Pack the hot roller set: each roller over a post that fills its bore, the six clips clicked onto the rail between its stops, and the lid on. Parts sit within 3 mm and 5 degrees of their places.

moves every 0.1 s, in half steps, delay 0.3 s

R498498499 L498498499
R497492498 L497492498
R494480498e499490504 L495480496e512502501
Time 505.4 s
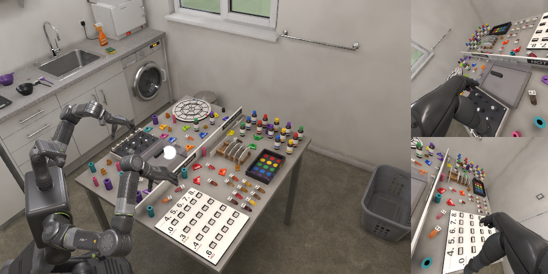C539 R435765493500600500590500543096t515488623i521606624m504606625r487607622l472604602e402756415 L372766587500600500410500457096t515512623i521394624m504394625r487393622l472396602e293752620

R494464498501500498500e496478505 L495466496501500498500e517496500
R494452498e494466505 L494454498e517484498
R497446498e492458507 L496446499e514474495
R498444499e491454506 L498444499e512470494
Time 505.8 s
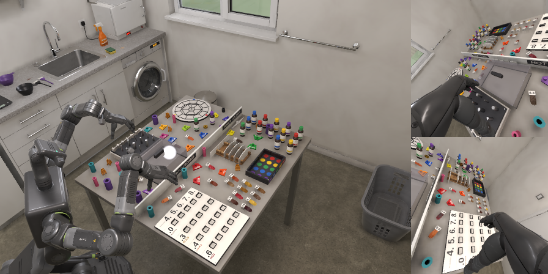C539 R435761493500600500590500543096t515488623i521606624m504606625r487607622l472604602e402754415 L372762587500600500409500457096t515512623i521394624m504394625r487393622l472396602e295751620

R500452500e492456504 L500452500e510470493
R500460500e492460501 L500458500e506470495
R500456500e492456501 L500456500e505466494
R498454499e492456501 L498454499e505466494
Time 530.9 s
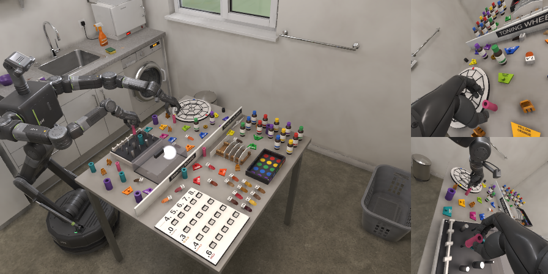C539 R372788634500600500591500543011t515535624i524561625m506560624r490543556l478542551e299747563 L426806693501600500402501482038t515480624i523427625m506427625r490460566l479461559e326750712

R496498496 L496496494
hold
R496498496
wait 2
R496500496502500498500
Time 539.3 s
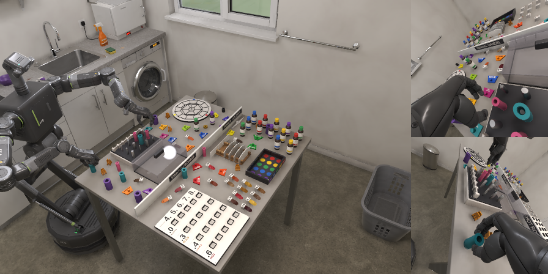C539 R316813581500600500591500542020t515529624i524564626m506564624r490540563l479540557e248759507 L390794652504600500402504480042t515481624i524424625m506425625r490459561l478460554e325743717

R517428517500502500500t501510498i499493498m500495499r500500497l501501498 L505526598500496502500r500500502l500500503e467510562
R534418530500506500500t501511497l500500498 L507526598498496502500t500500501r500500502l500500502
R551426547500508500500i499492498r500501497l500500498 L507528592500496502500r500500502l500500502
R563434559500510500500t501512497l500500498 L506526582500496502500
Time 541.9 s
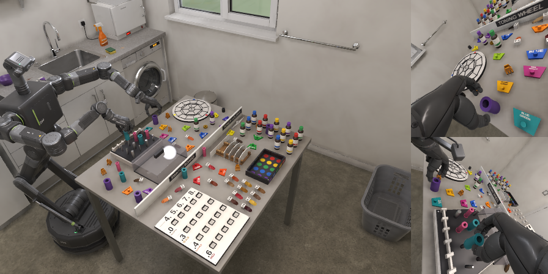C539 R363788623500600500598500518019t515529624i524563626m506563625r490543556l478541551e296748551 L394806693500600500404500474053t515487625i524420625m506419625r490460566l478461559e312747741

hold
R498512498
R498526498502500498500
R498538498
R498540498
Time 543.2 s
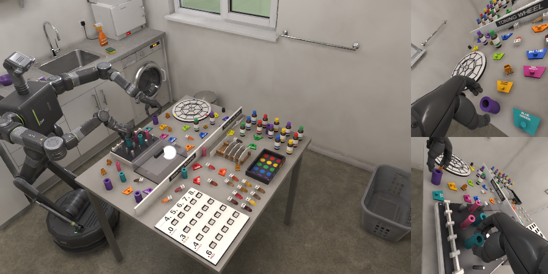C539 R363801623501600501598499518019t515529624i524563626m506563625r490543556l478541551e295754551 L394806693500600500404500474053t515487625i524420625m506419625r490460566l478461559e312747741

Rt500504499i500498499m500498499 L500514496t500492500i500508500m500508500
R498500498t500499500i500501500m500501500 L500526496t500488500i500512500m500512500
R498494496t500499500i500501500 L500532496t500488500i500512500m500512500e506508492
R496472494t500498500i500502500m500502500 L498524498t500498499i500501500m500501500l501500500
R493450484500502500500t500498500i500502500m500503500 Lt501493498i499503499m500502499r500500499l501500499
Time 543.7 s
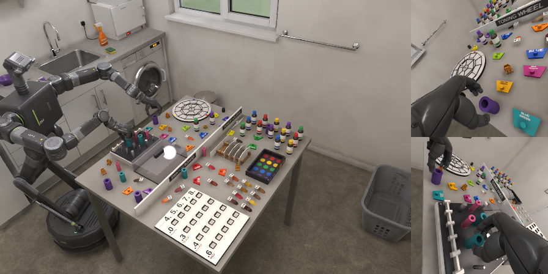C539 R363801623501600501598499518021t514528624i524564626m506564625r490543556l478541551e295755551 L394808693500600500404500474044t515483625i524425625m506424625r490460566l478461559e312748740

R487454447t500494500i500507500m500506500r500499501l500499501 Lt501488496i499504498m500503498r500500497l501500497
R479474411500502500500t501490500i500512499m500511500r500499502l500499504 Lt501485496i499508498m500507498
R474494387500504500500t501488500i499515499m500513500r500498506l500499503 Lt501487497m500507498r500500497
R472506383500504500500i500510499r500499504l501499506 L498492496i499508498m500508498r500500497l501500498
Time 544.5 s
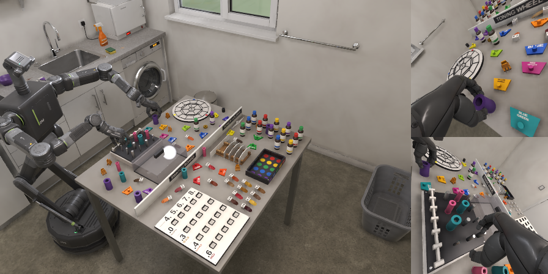C539 R359794600501600501599498515051t515514624i524582625m506579625r490541561l478540555e285751533 L394812692500600500403500474027t515474623i524432625m506431624r490460562l479460556e313748739

R474522385498504500500 L494422428l500499498e528468462
R474524385r500500501 L495430412
R474524393500504500500 L495446406r500499498l500499498
R476520399 L495454402
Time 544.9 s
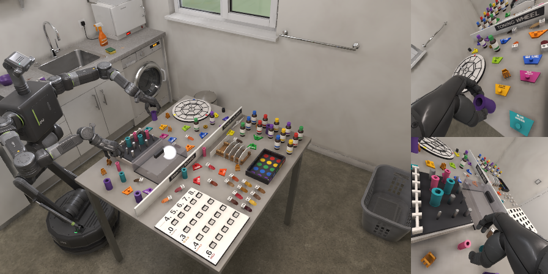C539 R354798578501600501599499513053t515513624i524581625m506580625r490540565l479539559e271752519 L394800688500600500404500474027t515474624i523432625m506431625r490460559l479460554e314745738

R480518419500502500500 L492464398
R485514441 L492470396r499498499l500499499e534482418
R492506468500502500500 L494478396e529482414
L494480394
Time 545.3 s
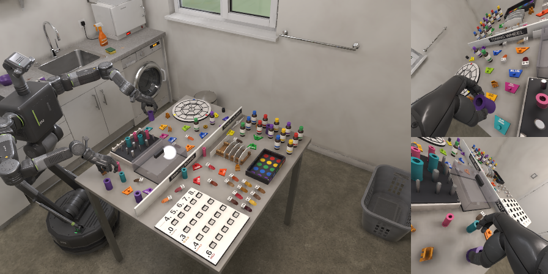C539 R348804553501600500599499510053t515513624i524581625m506580625r490540566l479539559e255753508 L393787666500600500404500474027t515474624i523432625m506431625r490459556l478459551e323739722

L494490394
L494494394
L495504404
L493512414
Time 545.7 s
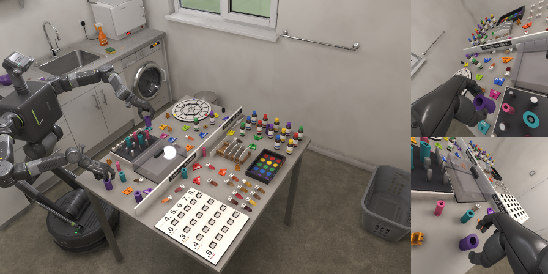C539 R347806546501600501600499509053t515513624i524581625m506580625r490540566l479539559e252753507 L392783644500600500404500474027t515474624i523432625m506431625r490457556l478458550e328737704

L495520436e502506432
L496524460
L499516484
hold
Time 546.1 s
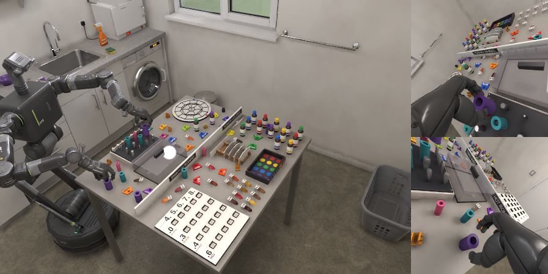C539 R347806546501600500600499509053t515513624i524581625m506580625r490540566l479539559e252753507 L391784626500600500404500474027t515474624i523432625m506431625r490457556l478458550e330738690

hold
hold
hold
hold
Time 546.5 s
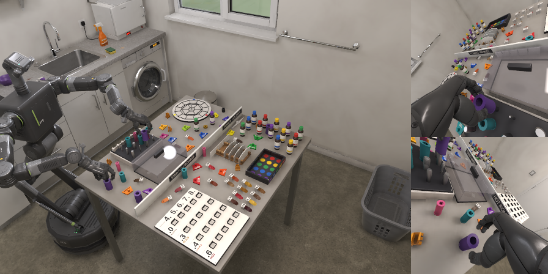C539 R347806547501600500600499509053t515513624i524581625m506580625r490540566l479539559e252753507 L391788620500600500404500474027t515474624i523432625m506431625r490457556l478458550e330739685

hold
R498498504
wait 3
L498512504
L498526504498500500500
L498538504
L498542504
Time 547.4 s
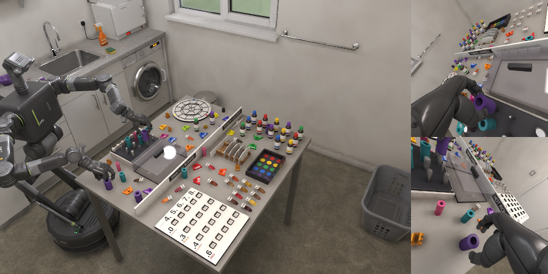C539 R347806547501600500600499509053t515513624i524581625m506580625r490540566l479539559e252753507 L391788620500600500404500474027t515474624i523432625m506431625r490457556l478458550e330739685

L498540504
L498534502
L498522502
L496514502
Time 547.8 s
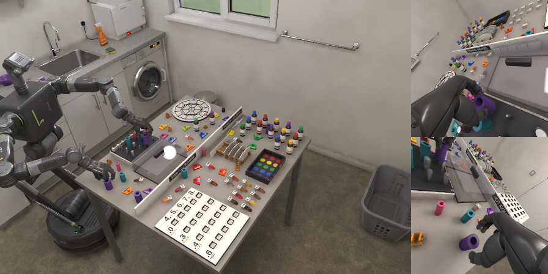C539 R347806547501600500600499509053t515513624i524581625m506580625r490540566l479539559e252753507 L391797620500600499403500474027t515474624i523432625m506431625r490457556l478458550e330743685

hold
hold
hold
hold
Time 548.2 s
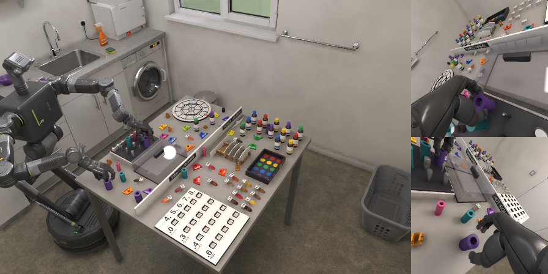C539 R347806547501600500600499509053t515513624i524581625m506580625r490540566l479539559e252753507 L391801620500600499403500474027t515474624i523432625m506431625r490457556l478458550e330746685

hold
hold
L498496504
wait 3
R500506506t500506500i500494500m501495500 L498498502t500493498i500504499m500504499
R502516506t500512500i500489500m501489500 L498500502t499500500i500501500m500501500
R502528504t500512500i500488500m500489500 Lt500501500i500499500m500499500
R500532502t500510500i500490500m500490500 L498496504t500501500i500498500m500498500
R498524502t500502500i500499500m500499500 L496472506t500502500i500497500m500498500
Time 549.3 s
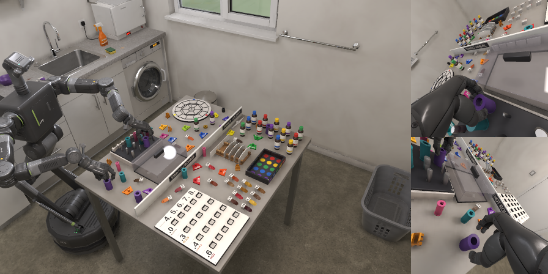C539 R347808547501600500600499509043t515518624i524576625m507576625r490540566l479539559e253754508 L391801620500600499404500474028t515475624i524432625m506431625r490457556l478458550e330746685

Rt501506498i499499499m500499499r500500498l500500498 L491448515t500502500i500497500m500497500e501470518
Rt501506498i499499499r500500497 L472444542t500506500i500494500m500495500r500502504l500501503e501466552
Rt501510498i499494499m500495499l501500497 L454456573m500495500r500501504e497476588
Ri500493499m500494499r500500497 L441470591m500497500r500502507l501502506e490482607
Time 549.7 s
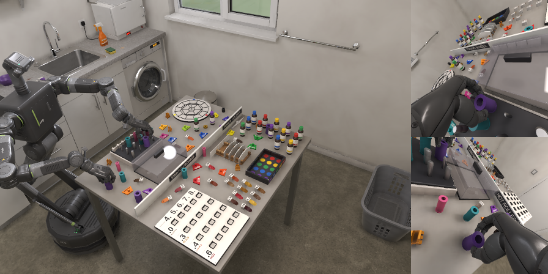C539 R347813547501600500600499509030t515524624i524570625m506569625r490540566l479539559e253756508 L390796621501600499403500474034t515477624i524428625m506428625r490457556l478458550e330743687

R500492504t500510499i500492499m500494499r500500497l501501498 L437478598l501501503
R500472504t500511498l500500498 L437486598r500500504l501502503
R500450508t501514496i499492498m500494498r500500497l500500498 L435490598500502502500r500500502l501501503
R507428526t502516496i499491498m499492498l500500498 L435492598r500500502
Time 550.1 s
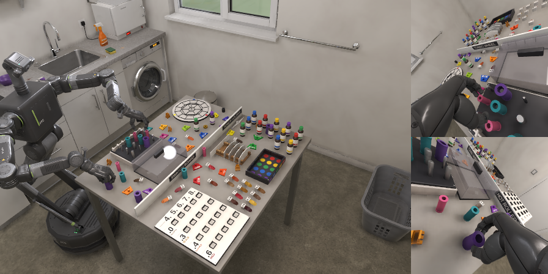C539 R347812547501600500600499509028t515525624i524569625m506568625r490540562l479539556e253756508 L381790635501600499403501474043t515482624i524424625m506423625r490459561l478460555e329740701

R515424547498498500500 L435492598e453494601
R524426571t502516496r500501498l500501498 L435496600r500500501l500500501
R529440583500496502500 L435496598502500502500
R533452590 L433498600502502502500
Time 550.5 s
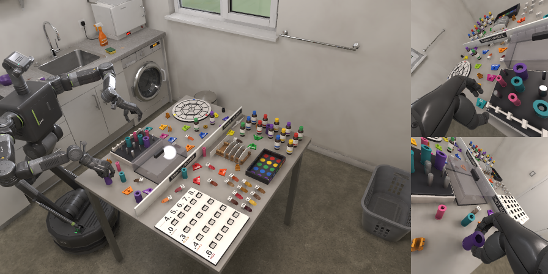C539 R349800552501600500600499509027t515526624i524568625m506567625r490540559l479540554e257751509 L367788657501600499403501475044t515482624i524424625m506423625r490459565l479461559e320739729

R533460594500496500500i498490498r499501498l500501499 L435498596
R533468596 L439498591r500501501
R533474596500496498500 L444498583
R533482596t502517496r500502499 L454500567
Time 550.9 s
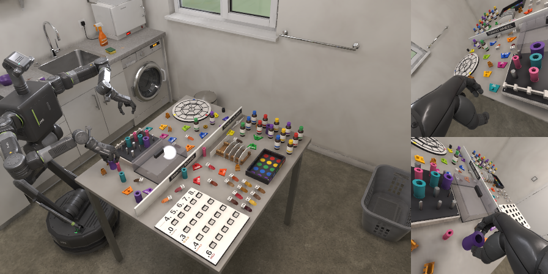C539 R356790570500600500599500512026t515526624i524568625m506566625r490541557l478541552e270748518 L354788678501600499403501476044t515482624i524424625m506423625r490459565l479461559e305739748

R535486596500496500500 L465500548
R535492596500496500500 L479498525
R535496594500496498500
R531498588500496498500
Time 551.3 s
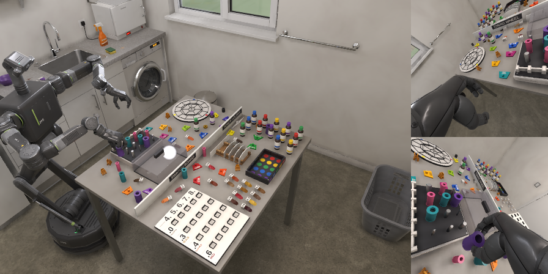C539 R363786591500600500599500514026t515526624i524568626m505566625r490543556l478542551e284746531 L344788692501600499403500476044t515482624i524424625m506423625r490460566l479461559e290741760

R528502581
R522508565
R514510545502498498500
R505508522
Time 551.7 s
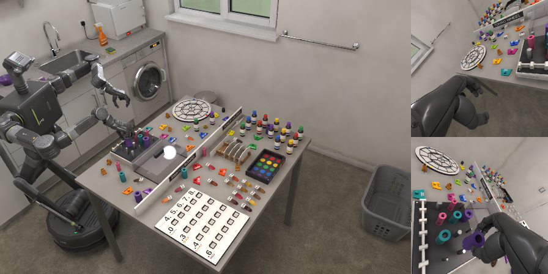C539 R370786608500600499599500517026t515526624i524568626m505566625r490543556l478542551e292745543 L343788693500600500403500476044t515482624i524424625m506423625r490460566l479461559e288741761

hold
R498498498500500500500
hold
hold
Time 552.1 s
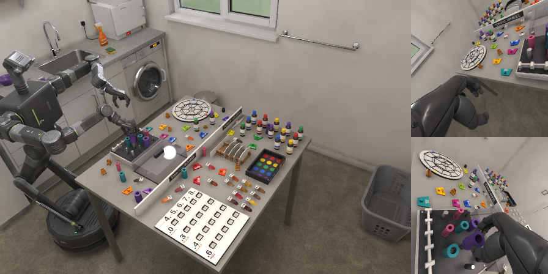C539 R373788616501600500598499518026t515526624i524568626m505566625r490543556l478542551e296746552 L343788693500600500403500476044t515482624i524424625m506423625r490460566l479461559e289741761

hold
hold
R496496496 L498498496
hold
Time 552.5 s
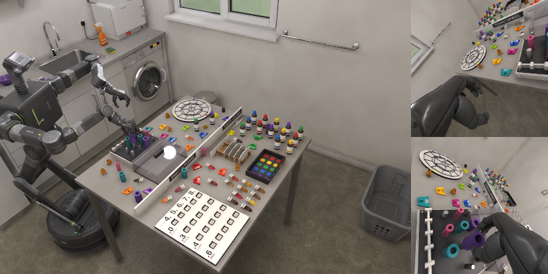C539 R373788616500600500598500518026t515526624i524568626m505566625r490543556l478542551e296746552 L343788693500600500403500476044t515482624i524424625m506423625r490460566l479461559e289741761

hold
hold
R498500494502500498500
R498506492506500498500
R498514492
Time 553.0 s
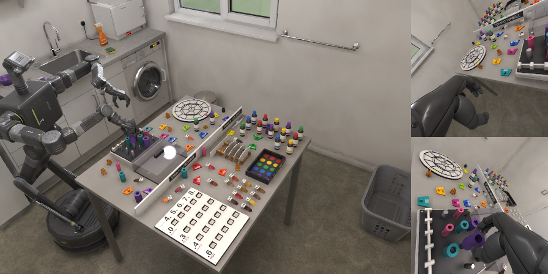C539 R373788616500600500598500518026t515526624i524568626m505566625r490543556l478542551e296746552 L343788693500600500403500476044t515482624i524424625m506423625r490460566l479461559e289741761

R498524496
R498534498
R498538498
R498538498
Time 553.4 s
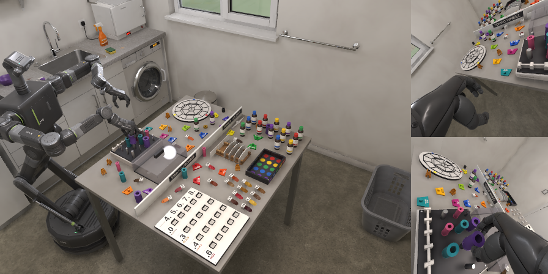C539 R373790615501600502598498518026t515526624i524568626m505566625r490543556l478542551e295747550 L343788693500600500403500476044t515482624i524424625m506423625r490460566l479461559e289741761

R498534498500500498500
R498522498
R498514498
hold
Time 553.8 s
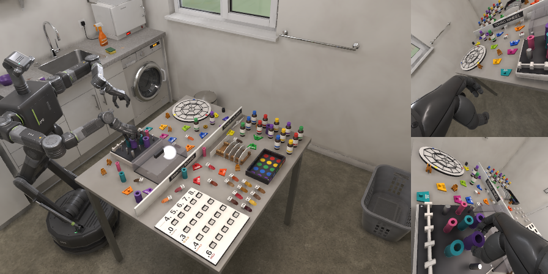C539 R373799615502600502598498518026t515526624i524568626m505566625r490543556l478542551e295752550 L343788693500600500403500476044t515482624i524424625m506423625r490460566l479461559e289741761

hold
hold
R498498498t501512497i499492498m501495498
Rt500504499i500497499m500498499
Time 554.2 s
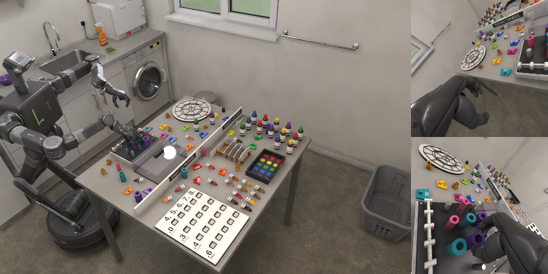C539 R373801615502600502598498518026t515526624i524568626m505566625r490543556l478542551e294753550 L343788693500600500403500476044t515482624i524424625m506423625r490460566l479461559e289741761

Rt500499500i500501500m500501500
R496494498t500499500i500502500m499501500
R496470498500502500500t500499500i500502500m500502500
R492446492500504500500t500498500i500502500m500502500
R477436475500516500500t500495500i500505500m500506500r500499501l500499501
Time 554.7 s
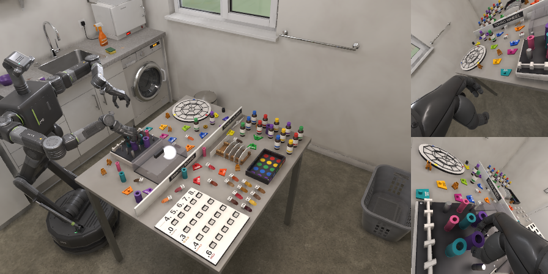C539 R373801615502600502598498518029t515524624i524569626m506568625r490543556l478542551e294753550 L343788693500600500403500476044t515482624i524424625m506423625r490460566l479461559e289741761

R457446454498528502500t500493500i500506500m500507500r500500503l500498504
R447462443498536502500t500495500i499504499r500499505l500499503
R447476439500538502500i499502500m501503500r500497505l501498503
R447488441500538502500r500498505l501499504e480496463
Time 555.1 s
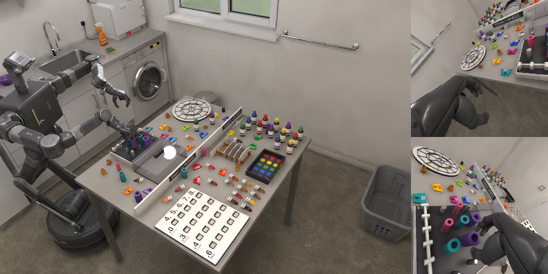C539 R369791610502600501600498507039t515520624i524575626m505573625r490543557l478541553e293747546 L344788693500600500403500476044t515482624i524424625m506423625r490460566l479461559e289741761

R449492443498538502500r500499504l501499504e480500467
R453496448498534502500i500499500r500501503l500501503
R460498458498528502500r500500502l500500502
R475502473498516502500
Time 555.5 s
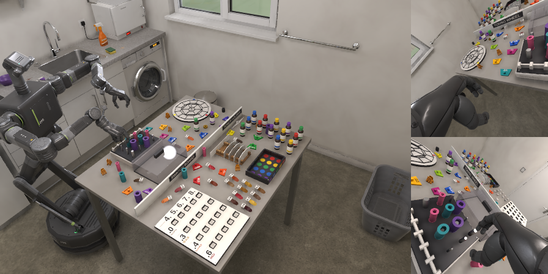C539 R358788598501600501598499480044t514517624i523577626m506576625r490540563l479539558e288746537 L343788693500600500403500476044t515482624i524424625m506423625r490460566l479461559e289741761

Rr500499501
hold
hold
hold
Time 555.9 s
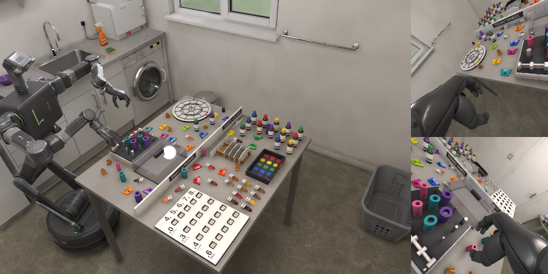C539 R353788592501600500594499467044t514517624i523576626m506576625r490540566l478539559e286745534 L343788693500600500403500476044t515482624i524424625m506423625r490460566l479461559e289741761

hold
B502504496
B506511489
R500498500 B511519481
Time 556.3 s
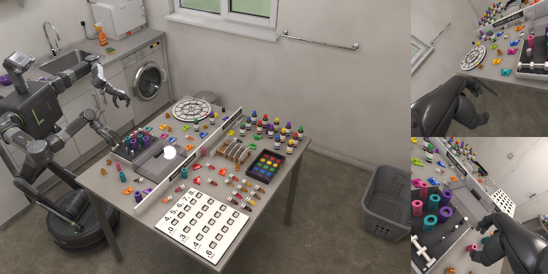C539 R353788593500600499595500468044t514517624i523576626m506576625r490540566l478539559e286745534 L343788693500600500403500476044t515482624i524424625m506423625r490460566l479461559e289741761

B515526474
B520534466
B523540460
B527545454
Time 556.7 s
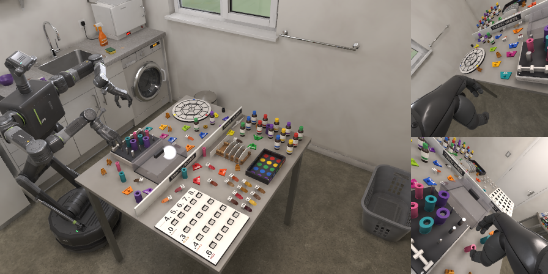C539 R356787591501600500593499463044t514517624i523576626m506576625r490540566l478539559e287745537 L351787693501600500402500481044t515482624i524424625m506423625r490460566l479461559e301741764

B530549450
B533554445
B535557441
B536558440
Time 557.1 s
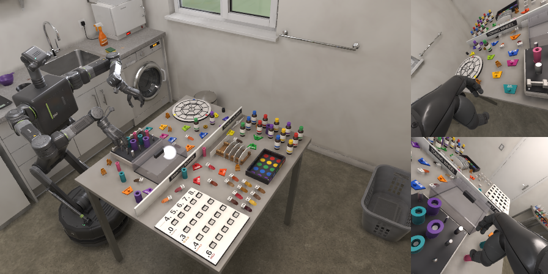C539 R364787591500600499588499452044t514517624i523576626m506576625r490540566l478539559e288745543 L371788692500600500400500492044t515482624i524424625m506423625r490460566l479461559e324741767

B536558440
B536558440
B537559438
B535556442
